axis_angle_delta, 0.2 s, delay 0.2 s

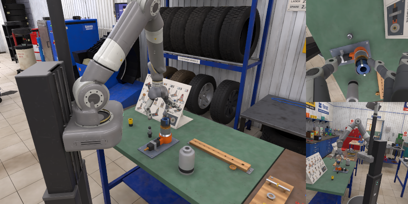R 352 340 177, 2 -1 -100, 93 38 1, 72, tips 0 -56 176, 30 121 160, 0 39 178, -30 125 157. Base. Camera 229 -784 752, 8 91 -40, 100 -9 -2

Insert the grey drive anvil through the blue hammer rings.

position: -1.4 1.0 -0.9; rotation: 1.00 -0.07 0.00 0.5; gripper: 4.4; thumb: 0.0 1.7 0.0; index: 0.0 0.4 -0.4; middle: 0.0 -1.1 0.0; ring: 0.0 0.0 0.0
base: 0.0 0.0 0.0
